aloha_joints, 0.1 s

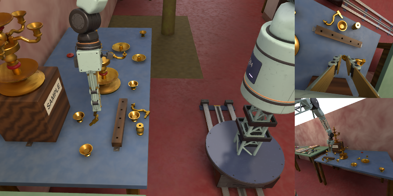R joints -9 57 95 33 31 -30, 838 229 126, -3 28 -96, -17 94 28, 21. Torso joints 217. Base. Camera 595 912 784, 3 -74 -67, -100 -4 0
[-0.162, 0.990, 1.663, 0.578, 0.547, -0.524, 0.12, 0.217, 0.000, 0.000, 0.000]

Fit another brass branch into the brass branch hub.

[-0.133, 0.977, 1.678, 0.618, 0.582, -0.303, 0.00, 0.217, 0.000, 0.000, 0.000]
